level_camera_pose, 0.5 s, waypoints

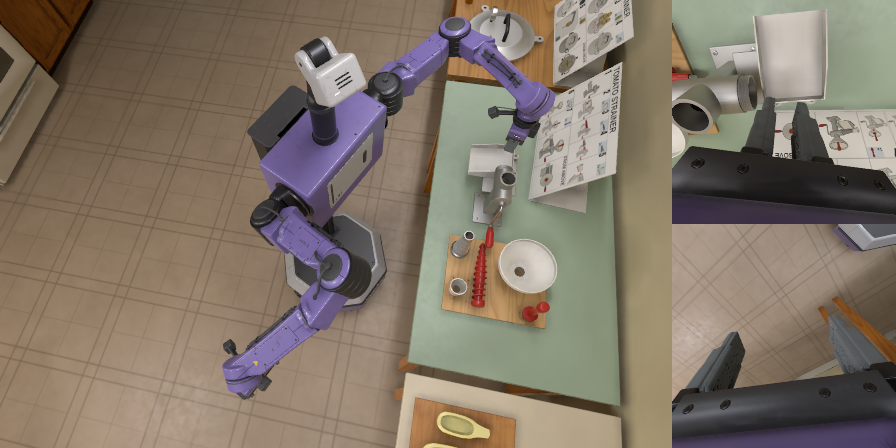R -263 1210 50, 0 100 0, 61 0 79, 94. L 480 1135 713, 3 100 -1, 46 -1 89, 22. Base. Camera 1378, -5 93 38, 100 5 0
R434802262500600500561500579094 L620784428503600499546499589022 B500500500

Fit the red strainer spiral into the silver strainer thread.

R434803262 L605777382510599498588492548022
